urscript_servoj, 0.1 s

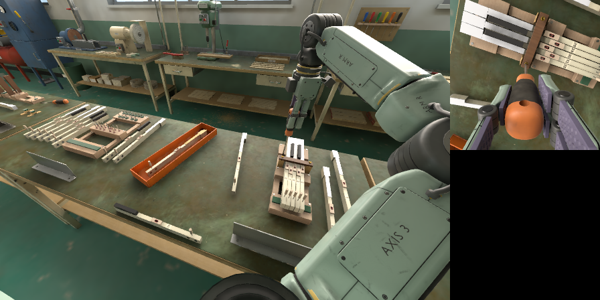R joints 44 116 -80 74 -67 106 106, 778 -20 246, 0 0 -100, -94 -34 0, 31. Torso joints 600. Base. Camera 235 29 538, 71 26 -66, 34 -94 0
servoj([0.7614, 2.0266, -1.3984, 1.2963, -1.1642, 1.8455, 1.8524])
rq_move(190)
set_torso([0.600])
set_base([0.000, 0.000, 0.0000])

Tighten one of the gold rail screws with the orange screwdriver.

servoj([0.7558, 1.9843, -1.3454, 1.2969, -1.2089, 1.8841, 1.3361])
rq_move(210)
set_base([0.000, 0.000, -0.0001])
